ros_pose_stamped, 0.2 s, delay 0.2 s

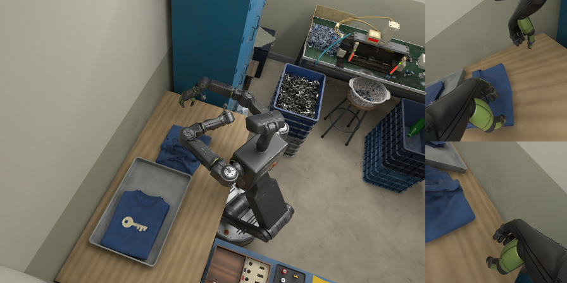R 655 -36 927, 1 0 -100, 54 84 1, 40, tips 15 19 124, 21 74 125, 4 75 125, -13 75 121, -28 77 110. L 420 -18 920, 10 -10 -99, -71 -70 -1, 40, tips 15 -20 124, 21 -74 126, 4 -74 125, -13 -75 122, -28 -77 109. Base. Camera -290 822 2490, 33 -42 -84, -69 -72 9
right_pose: {position: {x: 0.6553, y: -0.0359, z: 0.9267}, orientation: {x: 0.282, y: 0.959, z: 0.002, w: 0.003}}
right_gripper: {position: 0.0403}
right_thumb: {thumb_x: 0.0147, thumb_y: 0.0192, thumb_z: 0.1243}
right_index: {index_x: 0.0209, index_y: 0.0744, index_z: 0.1251}
right_middle: {middle_x: 0.0040, middle_y: 0.0747, middle_z: 0.1250}
right_ring: {ring_x: -0.0128, ring_y: 0.0745, ring_z: 0.1213}
right_little: {little_x: -0.0277, little_y: 0.0769, little_z: 0.1095}
left_pose: {position: {x: 0.4198, y: -0.0180, z: 0.9202}, orientation: {x: 0.920, y: -0.386, z: 0.067, w: 0.024}}
left_gripper: {position: 0.0396}
left_thumb: {thumb_x: 0.0149, thumb_y: -0.0197, thumb_z: 0.1244}
left_index: {index_x: 0.0208, index_y: -0.0743, index_z: 0.1255}
left_middle: {middle_x: 0.0040, middle_y: -0.0743, middle_z: 0.1254}
left_ring: {ring_x: -0.0128, ring_y: -0.0747, ring_z: 0.1218}
left_little: {little_x: -0.0280, little_y: -0.0770, little_z: 0.1093}
base: {forward: 0.0000, left: 0.0000, turn_left: 0.000}

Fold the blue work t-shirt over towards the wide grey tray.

right_pose: {position: {x: 0.6548, y: -0.0336, z: 0.9267}, orientation: {x: 0.282, y: 0.959, z: 0.001, w: 0.003}}
right_gripper: {position: 0.0401}
right_thumb: {thumb_x: 0.0148, thumb_y: 0.0189, thumb_z: 0.1243}
right_index: {index_x: 0.0209, index_y: 0.0745, index_z: 0.1251}
right_middle: {middle_x: 0.0041, middle_y: 0.0748, middle_z: 0.1250}
right_ring: {ring_x: -0.0128, ring_y: 0.0746, ring_z: 0.1213}
right_little: {little_x: -0.0276, little_y: 0.0771, little_z: 0.1095}
left_pose: {position: {x: 0.4197, y: -0.0159, z: 0.9203}, orientation: {x: 0.920, y: -0.386, z: 0.067, w: 0.026}}
left_gripper: {position: 0.0393}
left_thumb: {thumb_x: 0.0150, thumb_y: -0.0195, thumb_z: 0.1244}
left_middle: {middle_x: 0.0040, middle_y: -0.0744, middle_z: 0.1254}
left_ring: {ring_x: -0.0127, ring_y: -0.0747, ring_z: 0.1217}
left_little: {little_x: -0.0279, little_y: -0.0772, little_z: 0.1093}
base: {forward: -0.0011, left: -0.0228, turn_left: 0.057}
